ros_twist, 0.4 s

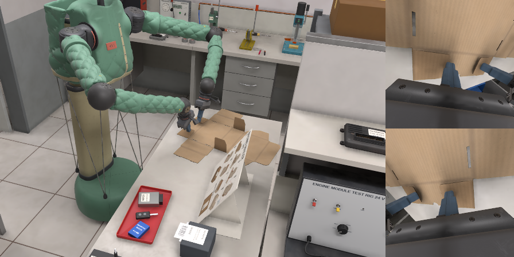R 663 -5 25, -2 38 -93, 2 -93 -38, 0. L 660 115 26, 1 -37 -93, 2 -93 38, 0. Base. Camera 1570 -1507 1180, -42 72 -55, 85 53 4

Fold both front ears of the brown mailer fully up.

right_twist: {linear: {x: 0.014, y: 0.004, z: 0.071}, angular: {x: -0.18, y: 0.00, z: -0.02}}
right_gripper: {position: 0.000}
left_twist: {linear: {x: 0.008, y: 0.029, z: 0.070}, angular: {x: 0.17, y: -0.01, z: -0.04}}
left_gripper: {position: 0.000}
cmd_vel: {linear: {x: 0.000, y: 0.000}, angular: {z: 0.000}}
